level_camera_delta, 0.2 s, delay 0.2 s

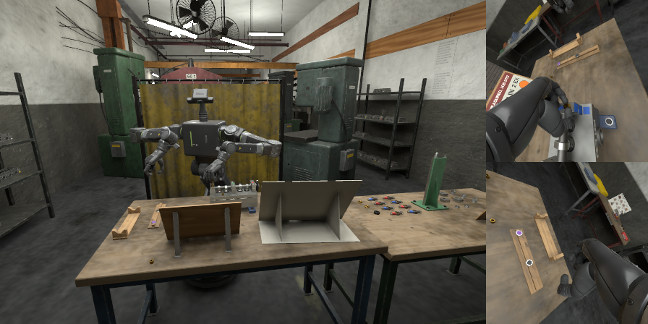R -480 387 1190, -8 99 7, -67 0 -74, 18, tips 17 24 107, 17 70 108, 6 43 74, -10 40 66, -22 39 60. L -177 447 1221, -1 100 0, 83 0 55, 3, tips 18 -33 107, 18 -58 108, 7 -45 69, -10 -42 62, -21 -40 55. Base. Camera 590, 0 26 97, 100 1 0

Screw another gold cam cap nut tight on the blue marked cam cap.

R500500500500500500501t500500500i500500500m500500499r500499499l500499499 L500501500500500500497t496490496i504509496m500500500r500500499l500500499 B500500500
